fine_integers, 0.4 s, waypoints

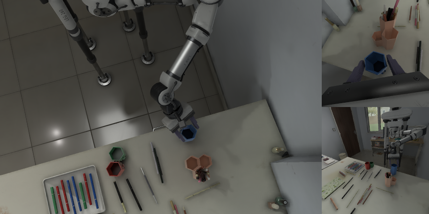R 765 73 107, 65 18 -74, 26 -96 0, 63. Camera 832 -70 1258, -17 8 -98, 45 89 -1
76464,7345,10712,-28127,-3739,-10953,6344

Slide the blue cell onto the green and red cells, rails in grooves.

76416,7260,11213,-28128,-3741,-10956,4371
